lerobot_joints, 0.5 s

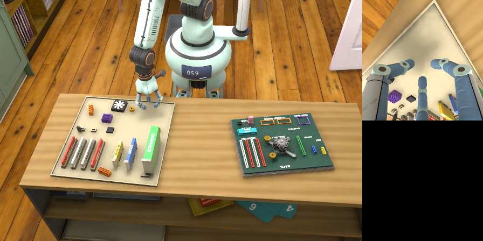R joints 26 28 119 4 30 -46, 384 -185 74, 1 1 -100, 96 28 1, 36, tips 0 -26 146, 23 13 146, -23 13 147. Torso joints 320. Base. Camera 1474 85 1176, -67 -9 -74, -8 100 -4
{"j1.pos": 25.7, "j2.pos": 27.8, "j3.pos": 119.0, "j4.pos": 4.4, "j5.pos": 29.5, "j6.pos": -45.7, "grip.pos": 26, "thumb_x.pos": 0.0, "thumb_y.pos": -26.1, "thumb_z.pos": 146.5, "index_x.pos": 22.5, "index_y.pos": 13.1, "index_z.pos": 146.2, "middle_x.pos": -23.0, "middle_y.pos": 13.2, "middle_z.pos": 147.0, "t1.pos": 319.9, "forward.pos": 0.0, "left.pos": 0.0, "turn_left.pos": 0.0}

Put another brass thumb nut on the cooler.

{"j1.pos": 36.1, "j2.pos": 33.2, "j3.pos": 113.7, "j4.pos": 5.0, "j5.pos": 29.7, "j6.pos": -57.9, "grip.pos": 25, "thumb_x.pos": 0.0, "thumb_y.pos": -25.4, "thumb_z.pos": 146.5, "index_x.pos": 22.2, "index_y.pos": 13.1, "index_z.pos": 146.1, "middle_x.pos": -22.9, "middle_y.pos": 13.0, "middle_z.pos": 147.0, "t1.pos": 319.9, "forward.pos": 0.0, "left.pos": 0.0, "turn_left.pos": 0.0}
